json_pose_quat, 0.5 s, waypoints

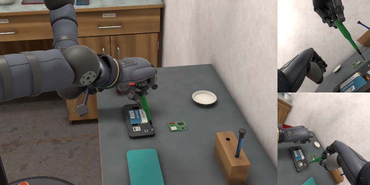R 466 -181 1023, 27 23 -93, 60 72 35, 2, tips 17 35 124, 17 59 125, 6 45 63, -10 43 56, -22 42 50. L 485 -37 959, 84 25 -49, -51 3 -86, 0, tips 21 -44 80, 18 -48 125, 6 -43 74, -10 -40 67, -22 -39 60. Base. Camera 509 -868 1489, -6 83 -56, 100 7 -1
{"right": {"position": [0.466, -0.181, 1.023], "rotation": [0.089, 0.337, 0.924, 0.158], "gripper": 0.002, "thumb": [0.017, 0.035, 0.124], "index": [0.017, 0.059, 0.125], "middle": [0.006, 0.045, 0.063], "ring": [-0.010, 0.043, 0.056], "little": [-0.022, 0.042, 0.050]}, "left": {"position": [0.485, -0.037, 0.959], "rotation": [0.429, -0.644, 0.574, -0.267], "gripper": 0.000, "thumb": [0.021, -0.044, 0.080], "index": [0.018, -0.048, 0.125], "middle": [0.006, -0.043, 0.074], "ring": [-0.010, -0.040, 0.067], "little": [-0.022, -0.039, 0.060]}, "base": [0.000, 0.000, 0.000]}

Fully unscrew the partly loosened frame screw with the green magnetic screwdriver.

{"right": {"position": [0.462, -0.185, 1.020], "rotation": [0.099, 0.336, 0.919, 0.179], "gripper": 0.000, "thumb": [0.020, 0.057, 0.115], "index": [0.020, 0.037, 0.116], "ring": [-0.011, 0.042, 0.056]}, "left": {"rotation": [0.425, -0.646, 0.577, -0.264], "index": [0.017, -0.048, 0.125], "middle": [0.006, -0.043, 0.075]}, "base": [0.001, 0.000, 0.001]}
